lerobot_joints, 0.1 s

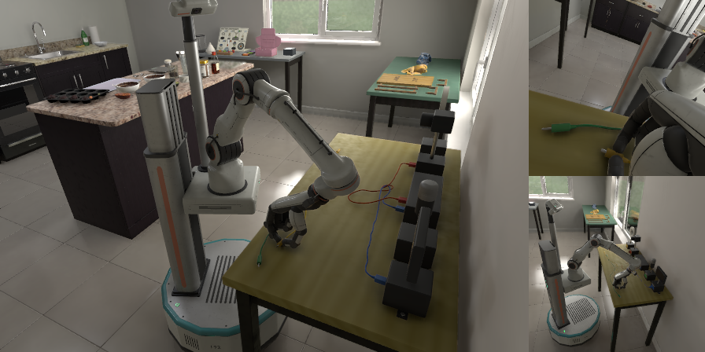R joints 49 31 87 -58 119 137, 299 -435 -3, -15 -19 -97, -79 61 0, 0, tips 24 52 154, 26 77 156, 9 62 91, -14 58 81, -31 58 73. Torso joints 396. Base. Camera 325 -1231 681, -7 87 -49, 100 6 -4
{"j1.pos": 48.7, "j2.pos": 31.5, "j3.pos": 86.9, "j4.pos": -58.4, "j5.pos": 119.2, "j6.pos": 136.6, "grip.pos": 0, "thumb_x.pos": 24.3, "thumb_y.pos": 51.7, "thumb_z.pos": 154.0, "index_x.pos": 26.1, "index_y.pos": 77.3, "index_z.pos": 156.5, "middle_x.pos": 9.2, "middle_y.pos": 61.6, "middle_z.pos": 91.1, "ring_x.pos": -14.1, "ring_y.pos": 57.9, "ring_z.pos": 81.1, "little_x.pos": -30.7, "little_y.pos": 58.4, "little_z.pos": 73.4, "t1.pos": 395.5, "forward.pos": 0.0, "left.pos": 0.0, "turn_left.pos": 0.0}

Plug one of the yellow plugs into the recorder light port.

{"j1.pos": 48.7, "j2.pos": 31.4, "j3.pos": 87.1, "j4.pos": -58.3, "j5.pos": 119.1, "j6.pos": 136.7, "grip.pos": 0, "thumb_x.pos": 26.4, "thumb_y.pos": 62.1, "thumb_z.pos": 149.7, "index_x.pos": 28.3, "index_y.pos": 67.7, "index_z.pos": 151.8, "middle_x.pos": 9.2, "middle_y.pos": 63.9, "middle_z.pos": 88.5, "ring_x.pos": -14.7, "ring_y.pos": 59.6, "ring_z.pos": 80.5, "little_x.pos": -30.9, "little_y.pos": 59.7, "little_z.pos": 72.0, "t1.pos": 395.5, "forward.pos": 0.0, "left.pos": 0.0, "turn_left.pos": 0.0}
